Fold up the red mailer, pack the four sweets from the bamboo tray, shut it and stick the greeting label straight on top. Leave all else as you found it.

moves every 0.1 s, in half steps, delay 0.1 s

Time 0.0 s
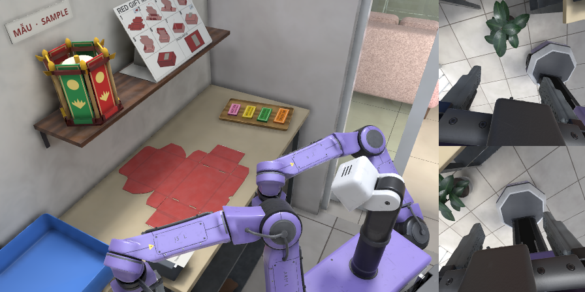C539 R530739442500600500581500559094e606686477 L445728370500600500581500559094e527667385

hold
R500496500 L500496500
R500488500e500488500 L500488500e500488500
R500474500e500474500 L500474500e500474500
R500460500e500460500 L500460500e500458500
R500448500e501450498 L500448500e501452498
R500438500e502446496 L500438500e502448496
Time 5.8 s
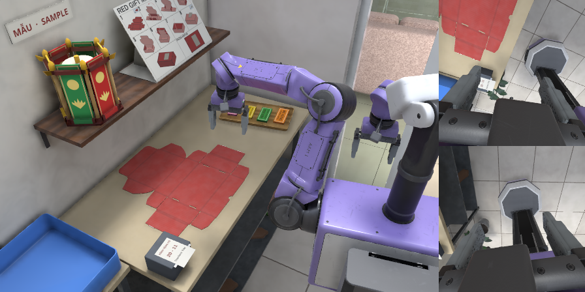C539 R610696472500600500595500470094e684643432 L502685498500600500595500470094e563624442

B552501524
L497500501 B557501525
B562502528
R500502504 B566502531
B570502531
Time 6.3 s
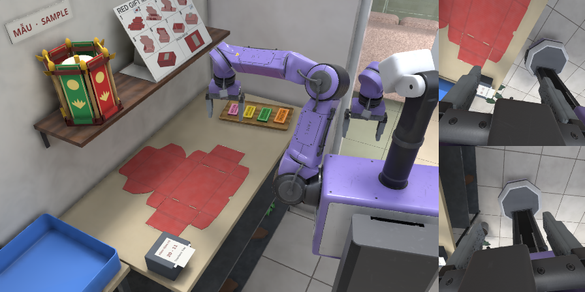C539 R609696501500600500598500479094e686643468 L499685517500600500598500479094e565624466

B571502531
B572502533
B572502533
B572502532
B569502531
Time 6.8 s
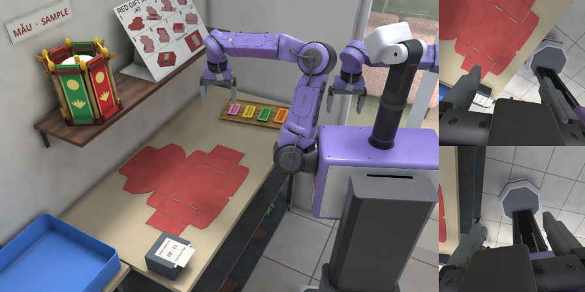C539 R604696539500600500600500491094e685643515 L493685542500600500600500491094e565624498

B566502530
B562502528
B557502526
B551501523
B545501519
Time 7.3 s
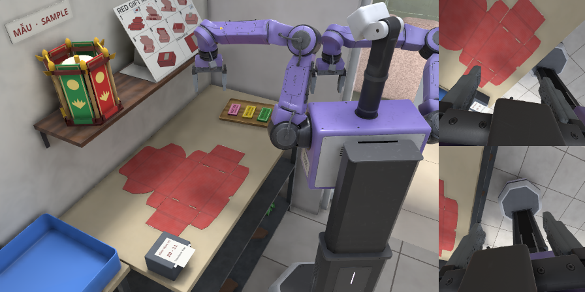C539 R596696573500600500600500502094e678643558 L485685563500600500600500502094e561624528

B538501516
R502498496 L501498498 B530501514
B521501509
B513501505
B505501502
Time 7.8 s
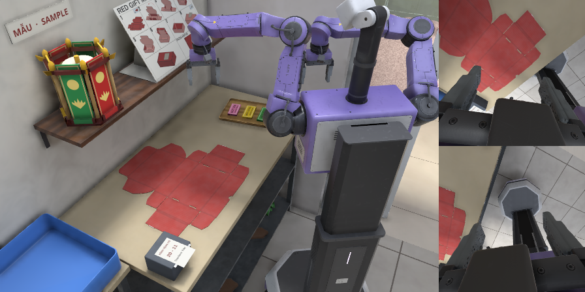C539 R589696591500600500600500508094e673643580 L479686575500600500600500508094e557624544

B501500506
L503498495 B499500515
B499500525
L496502498 B500501535
B500501543
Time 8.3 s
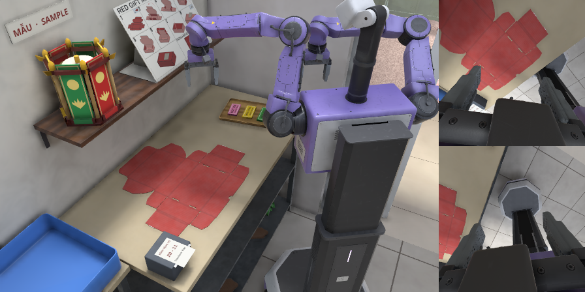C539 R587696591500600500599500512094e670643584 L477685571500600500599500511094e556624543

B500501551
R499500497 B500501558
B500501565
L499500497 B500501570
R498500499 B500501575
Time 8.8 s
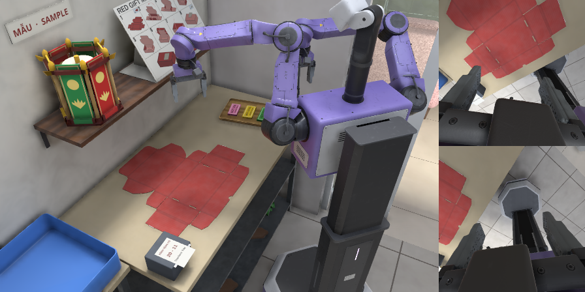C539 R570696585500600500595500531094e653643595 L466685544500600500595500531094e549624532

L499500497 B500501579
B499501581
B499501583
R501498498 B499501583
B500501583
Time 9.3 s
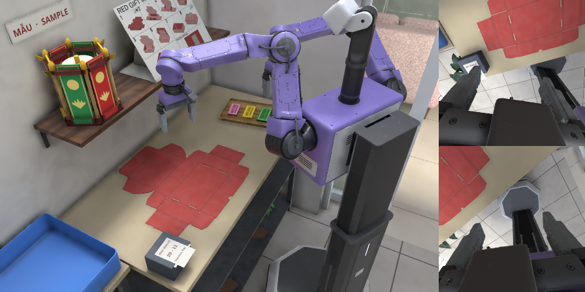C539 R547696571500600500582500557094e625643604 L461685501500600500582500557094e543624514

B500501581
B499501577
B499501573
B499501569
B499501562
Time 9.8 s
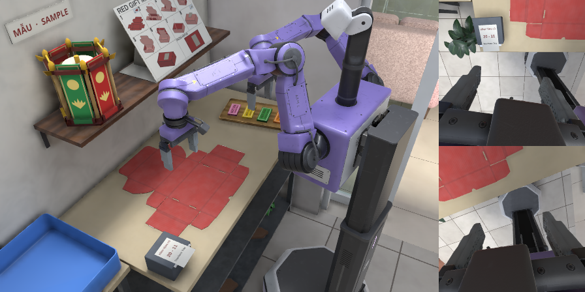C539 R530696551500600500562500578094e595643605 L467685459500600500562500578094e543624495

B499501555
R501500503 B500501547
L500500504 B500501539
B499501529
R501500503 B499501520
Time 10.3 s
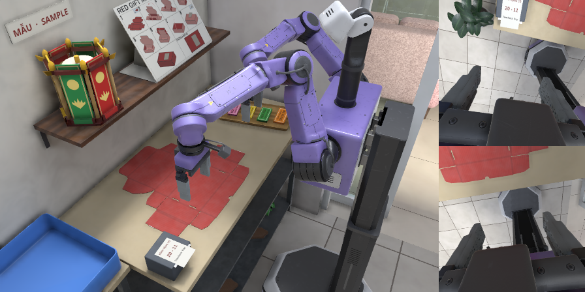C539 R523696535500600500546500589094e575643601 L479685432500600500546500589094e546624483

L501498503 B499501512
R503500504
hold
L499500502
hold
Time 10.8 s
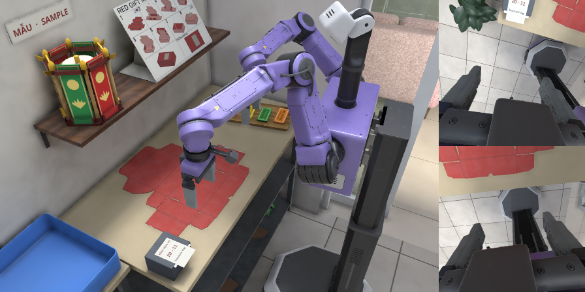C539 R522696532500600500542500591094e572643600 L482685428500600500542500591094e547624481

hold
hold
R500502500 B500500500
R499510502501500498500
R498528504504502497500
R499550506507504495500
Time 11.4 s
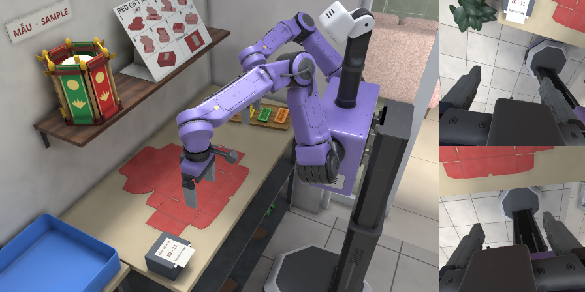C539 R522697532500600500542500591094e572643600 L482685428500600500542500591094e547624481

R500574509510506494500e483510489
R503596513513508491500e478512485
R508618520519510489500e472516480
R512638526520510492500e466526479
R495644524518512504500e465530481
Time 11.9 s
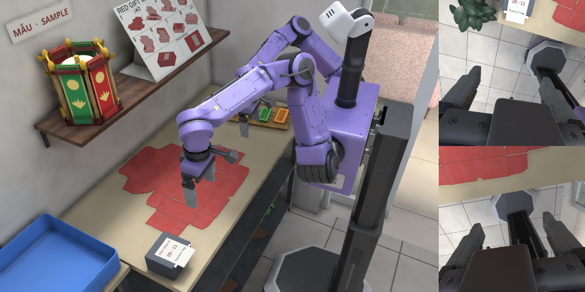C539 R522714534506599508546490588094e567646597 L482685428500600500542500591094e547624481

R460622509507512526500
R419582487495510547500
R390542462482508565500
R375514437469506572500
R377496415456502572500
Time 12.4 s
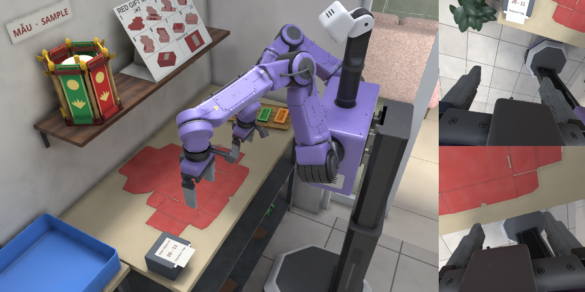C539 R512737535487598512555497583094e561653594 L482685428500600500542500591094e547624481

R387480394444496568500e485534508
R408464375435488564500e487536509
R438450358426480555500e487536509
R473442346421468544500e486540511
R512438343419458529500e486542511
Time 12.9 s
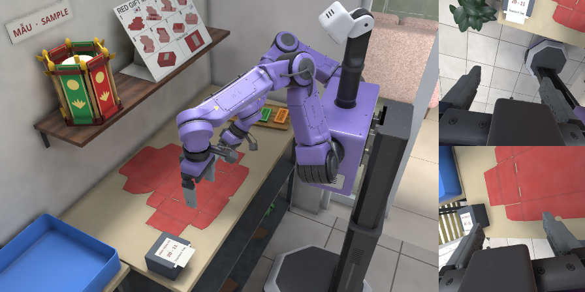C539 R489734511443578474541555573094e557660595 L482685428500600500542500591094e547624481

R552442348423446516500e486548511
R592450358430436501500e487550509
R629462378441428489500e487554509
R659482402455422478500e488552507
R679504434472416471500e488552505
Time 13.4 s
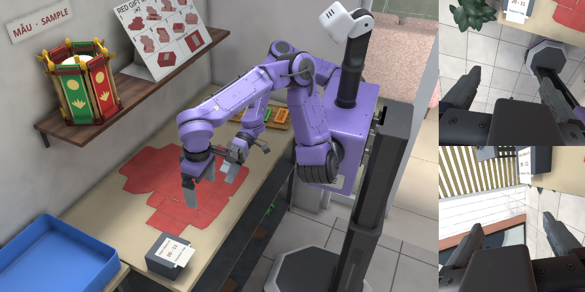C539 R501723479459543419512590542094e554669596 L482685428500600500542500591094e547624481

R689532468493414465500e490548502
R685558504515416465500e491548500
R671580537533422469500e493548501
R648596566546426483500e493552501
R622608587554426504500e493548496
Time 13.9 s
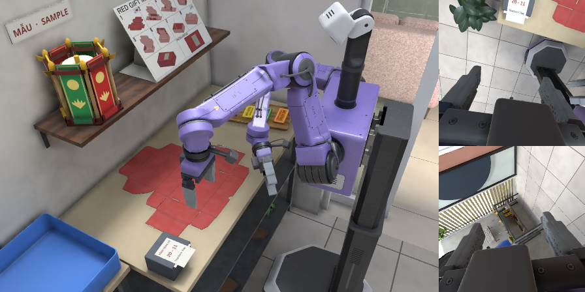C539 R541731472524541412509589545094e552680596 L482685428500600500542500591094e547624481

R587614600554422531500e493550492
R548616606551422550500e494550490 Le501502498
R506608605548426561500e496548489
R470598601546434565500e497546487
R441582593545444567500e497538487
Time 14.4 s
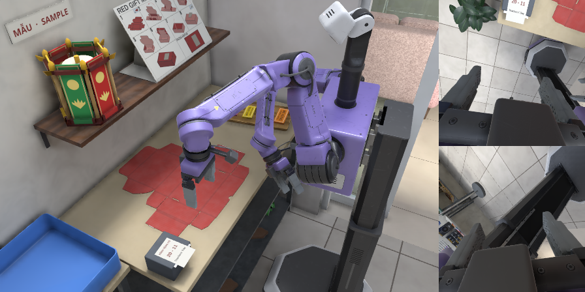C539 R559756493548577458461562568094e551691596 L482685428500600500542500591094e547624480

R419564583545454567500e498540486
R407544572543462568500e499536488
R399524560539470566500e499530488
R399508551534476561500e501530489
R405496540530482557500e502528492
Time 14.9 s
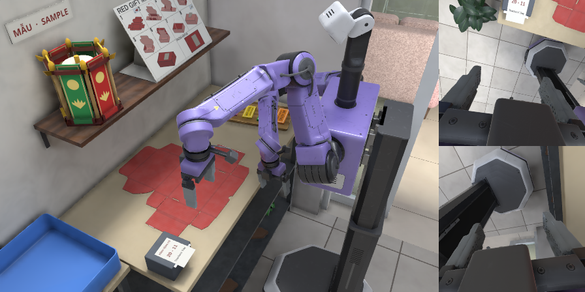C539 R543769511512599499419510558094e551700594 L482685428500600500542500591094e547624480

R413486533524486552500e503522495
R425482526520490545500e501516494
R438478521517494537500e501514494
R453480515514496531500e502514496
R464482509509498522500e500506496
